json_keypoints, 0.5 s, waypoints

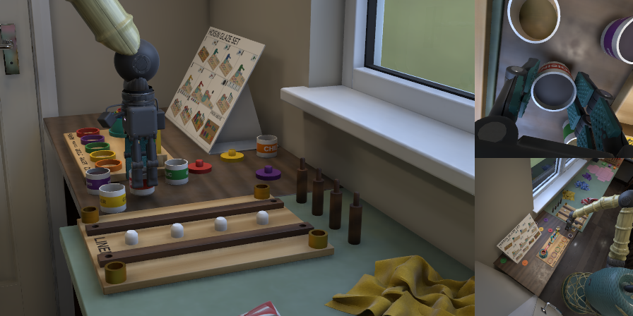R 565 -511 53, -1 0 -100, 17 99 0, 48. Base. Camera 89 -1734 497, 47 83 -30, 87 -50 0
{"arm": {"points": [565.6, -510.8, 173.2, 559.0, -544.1, 53.2, 570.2, -477.4, 53.2]}, "base": [0.0, 0.0, 0.000]}

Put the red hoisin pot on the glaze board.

{"arm": {"points": [578.3, -322.9, 234.9, 572.5, -353.5, 114.9, 582.4, -291.9, 114.9]}}
